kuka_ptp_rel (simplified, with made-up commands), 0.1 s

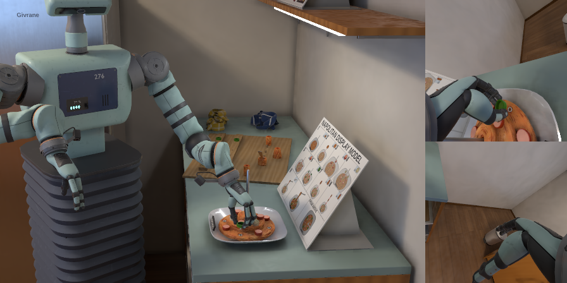R joints 49 67 -47 135 77 -103 105, 420 -204 216, 0 0 -100, 100 0 0, 81, tips 13 -10 103, 18 89 104, 3 90 105. L joints 25 23 -17 97 34 -97 70, 529 235 65, 0 0 -100, -96 -27 0, 18, tips 13 -24 104, 18 -55 105, 3 -54 105. Torso joints 306. Base. Camera 1555 -618 752, -76 56 -32, 59 81 0

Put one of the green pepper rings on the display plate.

R: PTP_REL {A1 -0.04, A2 -0.03, A3 -0.02, A4 -0.03, A5 -0.06, A6 0.02, A7 -0.02}
L: PTP_REL {A1 0.07, A2 0.67, A3 -1.69, A4 -0.50, A5 -1.21, A6 0.97, A7 0.89}
L: GRIP(3.6)
